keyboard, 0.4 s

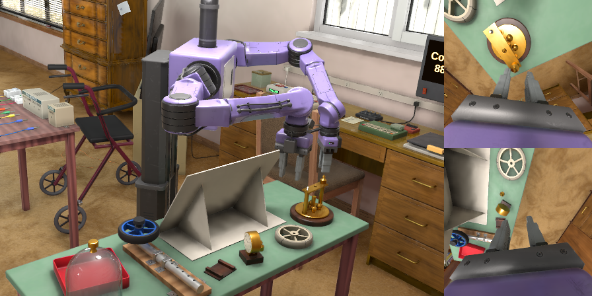R 232 592 1393, 0 100 0, 91 0 -41, 37. L 408 706 1741, 1 100 0, -5 0 100, 32. Base. Camera 884, 2 35 94, 100 -6 0

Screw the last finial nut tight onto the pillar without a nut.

R> d6 f25 w16 q16 L> a7 r42 w78
